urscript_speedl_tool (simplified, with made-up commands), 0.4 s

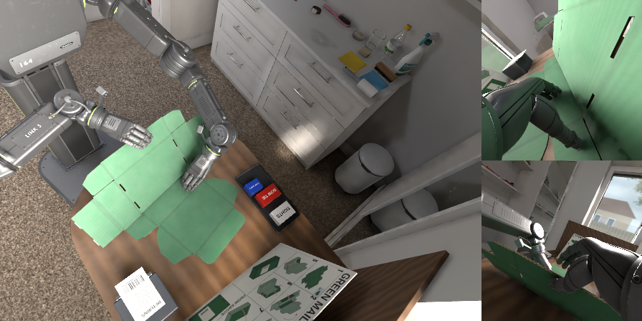R -133 717 450, 64 77 5, 70 -55 -45, 28, tips 12 19 105, 18 59 106, 3 59 105, -10 59 102, -23 61 92. L 17 874 415, -14 99 3, 53 5 85, 81, tips 12 12 102, 18 -89 104, 3 -90 105, -11 -90 102, -24 -87 86. Base. Camera 888, 19 86 48, 98 -22 0

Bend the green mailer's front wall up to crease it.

right: speedl(in_tool([-0.014, 0.150, 0.012, 0.33, -0.27, 0.11]), a=5)
right: rq_move(184)
right: set_thumb([0.002, 0.003, -0.001])
right: set_index([0.000, 0.000, 0.000])
right: set_middle([0.000, 0.000, 0.000])
right: set_ring([0.000, 0.000, 0.000])
right: set_little([0.000, 0.000, 0.000])
left: speedl(in_tool([-0.001, 0.000, 0.001, 0.00, 0.00, 0.00]), a=5)
left: rq_move(22)
left: set_thumb([0.001, -0.004, -0.001])
left: set_index([0.000, 0.000, 0.000])
left: set_middle([0.000, 0.000, 0.000])
left: set_ring([0.000, 0.000, 0.000])
left: set_little([0.000, 0.000, 0.000])
set_base([0.000, 0.000, 0.000])
